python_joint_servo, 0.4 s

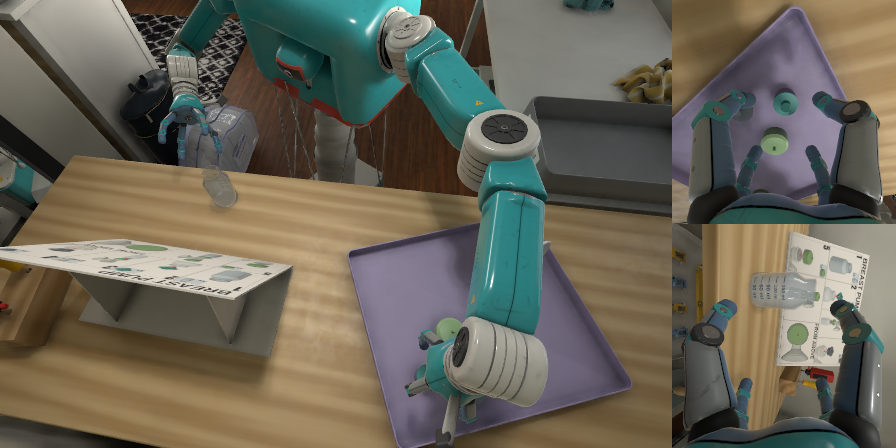R joints 27 45 -34 134 35 -44 66, 439 -81 91, 60 74 -30, 69 -28 67, 124, tips 0 -69 123, 68 0 123, 0 68 123, -68 0 123. L joints 78 76 -71 40 -82 91 -48, 508 649 103, 1 -1 -100, 87 -49 1, 82, tips 0 48 124, 47 0 123, 0 -47 123, -47 0 123. Torso joints 324. Base. Camera 629 558 663, -36 -33 -87, -63 77 -3
right.servo_j([0.468, 0.783, -0.589, 2.343, 0.605, -0.760, 1.146])
right.gripper.move(0.124)
right.move_thumb(0.000, -0.069, 0.123)
right.move_index(0.068, 0.000, 0.123)
right.move_middle(0.000, 0.068, 0.123)
right.move_ring(-0.068, 0.000, 0.123)
left.servo_j([1.356, 1.329, -1.244, 0.695, -1.433, 1.595, -0.841])
left.gripper.move(0.082)
left.move_thumb(0.000, 0.048, 0.124)
left.move_index(0.047, 0.000, 0.123)
left.move_middle(0.000, -0.047, 0.123)
left.move_ring(-0.047, 0.000, 0.123)
torso.move(0.324)
base.move(0.000, 0.000, 0.000)

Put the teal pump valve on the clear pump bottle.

right.servo_j([0.512, 0.600, -0.683, 2.326, 0.425, -0.894, 1.199])
right.move_index(0.069, 0.000, 0.123)
right.move_middle(0.000, 0.069, 0.123)
right.move_ring(-0.069, 0.000, 0.123)
left.servo_j([1.354, 1.328, -1.244, 0.694, -1.432, 1.593, -0.841])
left.move_index(0.048, 0.000, 0.124)
left.move_middle(0.000, -0.048, 0.124)
left.move_ring(-0.048, 0.000, 0.124)
torso.move(0.325)
